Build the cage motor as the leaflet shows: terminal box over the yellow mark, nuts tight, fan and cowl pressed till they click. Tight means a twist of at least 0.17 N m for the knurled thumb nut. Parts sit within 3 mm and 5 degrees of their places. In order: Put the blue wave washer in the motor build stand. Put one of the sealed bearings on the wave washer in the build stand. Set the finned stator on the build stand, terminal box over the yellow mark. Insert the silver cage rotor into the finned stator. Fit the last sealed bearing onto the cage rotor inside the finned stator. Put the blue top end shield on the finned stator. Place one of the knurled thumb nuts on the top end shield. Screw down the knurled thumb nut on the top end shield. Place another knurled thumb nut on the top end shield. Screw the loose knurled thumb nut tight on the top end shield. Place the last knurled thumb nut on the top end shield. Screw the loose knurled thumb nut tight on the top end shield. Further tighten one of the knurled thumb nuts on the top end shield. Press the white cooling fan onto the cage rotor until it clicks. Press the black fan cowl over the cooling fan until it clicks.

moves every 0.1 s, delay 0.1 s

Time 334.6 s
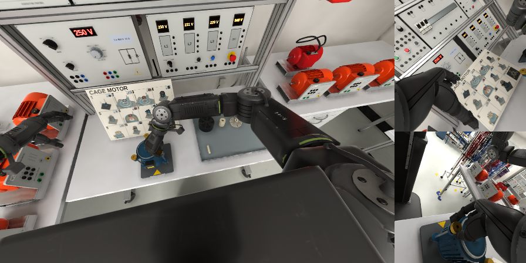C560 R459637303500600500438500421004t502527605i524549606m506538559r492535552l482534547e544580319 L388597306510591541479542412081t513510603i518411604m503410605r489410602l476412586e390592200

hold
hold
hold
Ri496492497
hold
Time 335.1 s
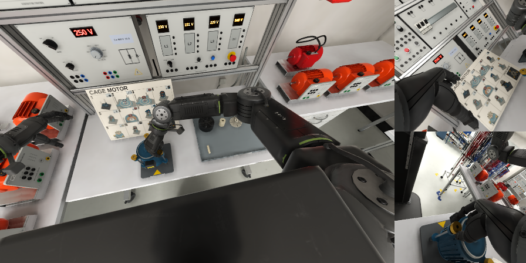C560 R459637303500600500438500421005t503526604i524549606m506538559r492535552l482534547e544580319 L388597306510591541479542412081t513510603i518411604m503410605r489410602l476412586e390592200

Rt504506499i498493497
Rt499501500i501499499
Rt496497500i503503500
Rt498496500i501504500
Rt503494500i497506500
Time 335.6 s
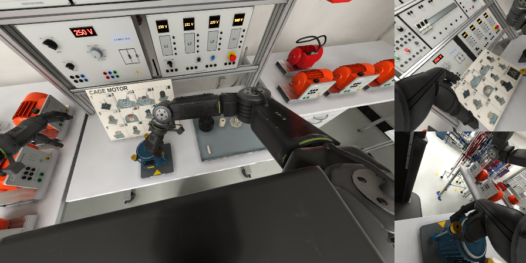C560 R459637303500600500438500421008t500524604i527552606m506538559r492535552l482534547e544580319 L388597306510591541479542412081t513510603i518411604m503410605r489410602l476412586e390592200

Rt509493500i491506500
Rt512494500i488505500
Rt499501500i501500500
Rt501501500i499501500m500499502r500500501
Rt503501500i496502500m500499503r500500503l500500501
